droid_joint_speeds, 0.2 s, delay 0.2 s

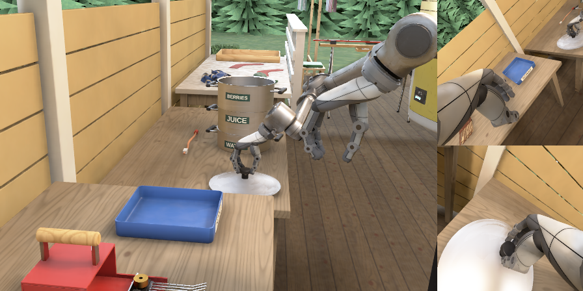R joints 30 56 -60 117 16 -83 97, 579 -312 69, 0 0 -100, 87 -49 0, 31, tips 15 27 134, 25 74 135, 6 75 135, -11 69 131. L joints 42 94 -29 115 101 -60 1, 580 421 393, 0 0 -100, -82 57 0, 32, tips 15 -27 134, 25 -75 135, 6 -75 136, -11 -75 131. Torso joints 724. Base. Camera 901 1159 660, -14 -94 -32, -99 14 2

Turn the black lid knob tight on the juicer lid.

[-0.01, 0.10, -0.01, 0.04, 0.02, 0.26, -0.21, 0.68, 0.000, -0.040, 0.010, 0.007, 0.027, 0.005, 0.000, 0.016, 0.005, 0.000, 0.000, 0.000, 0.00, 0.01, 0.00, 0.00, 0.00, 0.00, 0.00, 0.70, 0.000, 0.000, 0.000, 0.000, 0.000, 0.000, 0.000, 0.000, 0.000, 0.000, 0.000, 0.000, 0.000, 0.000, 0.000, 0.00]
